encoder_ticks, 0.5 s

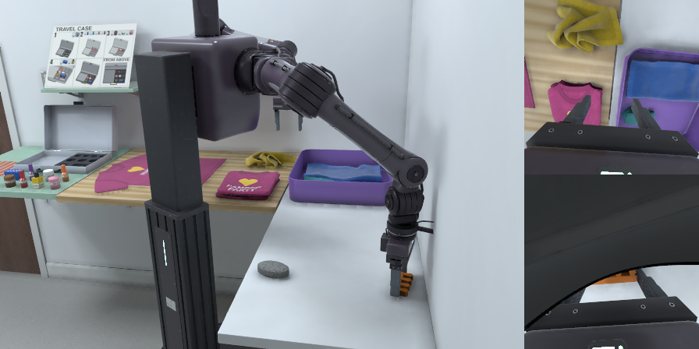R joints 86 128 -126 95 -50 0 127, 71 -612 14, 0 0 -100, -95 -32 0, 88. L joints 108 22 -114 92 -72 16 9, 504 92 202, 0 0 -100, 51 -86 0, 74. Torso joints 780. Base. Camera -859 -1077 645, 68 66 -33, 69 -73 -4
3022,3501,611,3124,1478,2046,3498,88,3280,2303,747,3095,1225,2231,2156,74,780,0,0,2048

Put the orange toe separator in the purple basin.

2995,3522,659,3158,1455,2046,3495,85,3280,2304,747,3096,1225,2231,2156,74,780,0,0,2048
